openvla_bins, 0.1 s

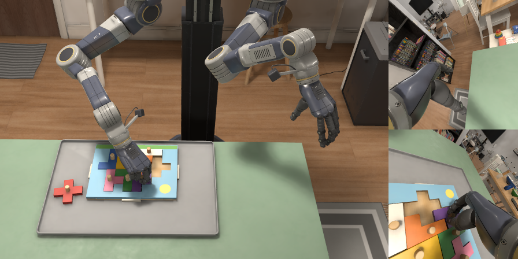R -171 152 1462, -2 70 71, 73 50 -47, 5, tips 16 36 125, 25 55 126, 6 57 125, -10 43 56, -22 42 51. L 311 0 1234, -3 70 71, -58 -59 56, 96, tips 15 12 123, 21 -106 124, 4 -106 125, -13 -107 122, -28 -104 102. Base. Camera 1990, 3 -70 -71

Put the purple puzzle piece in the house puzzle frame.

129 128 129 128 128 128 0 128 128 128 128 128 128 128 128 128 128 128 128 128 128 128 128 128 128 128 128 128 255 128 128 128 128 128 128 128 128 128 128 128 128 128 128 128 128 128 128
